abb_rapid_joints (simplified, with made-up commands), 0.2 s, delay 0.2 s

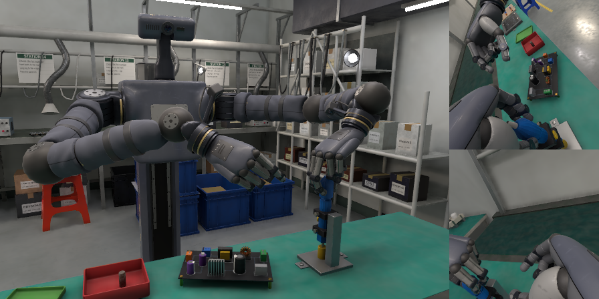R joints 68 23 -63 93 -128 47 -93, 622 84 220, 0 83 -56, 100 -1 0, 16, tips 15 25 125, 15 69 125, 7 44 74, -10 40 66, -21 39 59. L joints 89 41 -80 63 119 -82 -65, 618 225 177, 0 0 -100, -6 100 0, 21, tips 16 -28 124, 24 -64 125, 6 -64 125, -10 -43 56, -22 -42 51. Torso joints 582. Base. Camera 1148 -252 381, -90 39 -18, 40 92 0
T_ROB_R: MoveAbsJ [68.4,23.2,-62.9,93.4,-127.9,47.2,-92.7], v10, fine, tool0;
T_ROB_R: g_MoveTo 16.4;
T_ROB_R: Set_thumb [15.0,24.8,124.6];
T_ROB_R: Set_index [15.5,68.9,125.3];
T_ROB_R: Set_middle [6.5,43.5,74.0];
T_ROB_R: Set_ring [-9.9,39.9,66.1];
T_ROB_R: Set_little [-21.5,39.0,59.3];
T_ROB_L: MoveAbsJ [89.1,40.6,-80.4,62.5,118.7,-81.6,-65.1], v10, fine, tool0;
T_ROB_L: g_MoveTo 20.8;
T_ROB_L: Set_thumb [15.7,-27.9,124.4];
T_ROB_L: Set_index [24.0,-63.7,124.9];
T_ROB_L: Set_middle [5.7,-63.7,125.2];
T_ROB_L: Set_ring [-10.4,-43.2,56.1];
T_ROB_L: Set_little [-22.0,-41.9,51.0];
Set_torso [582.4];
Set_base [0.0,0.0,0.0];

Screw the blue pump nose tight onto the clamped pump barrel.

T_ROB_R: MoveAbsJ [68.4,23.1,-63.0,93.5,-128.0,47.2,-92.7], v10, fine, tool0;
T_ROB_R: g_MoveTo 16.3;
T_ROB_R: Set_thumb [14.9,25.3,124.2];
T_ROB_R: Set_index [15.3,68.0,125.3];
T_ROB_R: Set_middle [6.5,43.0,73.7];
T_ROB_R: Set_ring [-10.0,40.1,65.9];
T_ROB_R: Set_little [-20.9,39.3,59.1];
T_ROB_L: MoveAbsJ [88.6,38.6,-78.7,59.3,118.6,-85.7,-70.4], v80, fine, tool0;
T_ROB_L: g_MoveTo 27.6;
T_ROB_L: Set_thumb [15.2,-23.6,124.7];
T_ROB_L: Set_index [24.1,-67.3,125.2];
T_ROB_L: Set_middle [5.7,-67.8,125.5];
T_ROB_L: Set_ring [-10.6,-43.4,56.0];
T_ROB_L: Set_little [-21.6,-41.9,50.9];
